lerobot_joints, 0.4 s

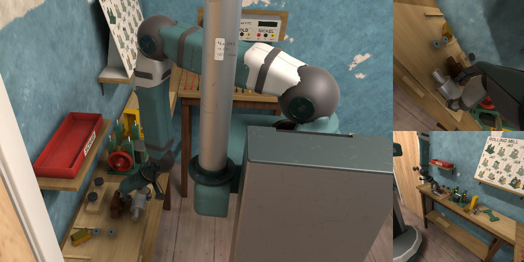R joints -69 75 110 -40 -31, 227 419 51, 30 -8 -95, -6 99 -10, 51, tips 15 14 125, 24 80 125, 6 79 125. Torso joints 935. Base. Camera -538 160 890, 81 7 -58, 11 -99 2
{"j1.pos": -68.8, "j2.pos": 74.9, "j3.pos": 109.7, "j4.pos": -39.9, "j5.pos": -31.0, "grip.pos": 53, "thumb_x.pos": 15.1, "thumb_y.pos": 14.1, "thumb_z.pos": 124.7, "index_x.pos": 24.0, "index_y.pos": 79.7, "index_z.pos": 125.5, "middle_x.pos": 6.3, "middle_y.pos": 79.4, "middle_z.pos": 125.3, "t1.pos": 935.5, "forward.pos": 0.0, "left.pos": 0.0, "turn_left.pos": 0.0}

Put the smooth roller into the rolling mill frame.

{"j1.pos": -68.9, "j2.pos": 78.0, "j3.pos": 106.8, "j4.pos": -40.1, "j5.pos": -31.0, "grip.pos": 53, "thumb_x.pos": 14.9, "thumb_y.pos": 14.1, "thumb_z.pos": 124.7, "index_x.pos": 24.1, "index_y.pos": 79.7, "index_z.pos": 125.5, "middle_x.pos": 6.1, "middle_y.pos": 79.1, "middle_z.pos": 125.2, "t1.pos": 935.5, "forward.pos": 0.1, "left.pos": 0.0, "turn_left.pos": 0.0}
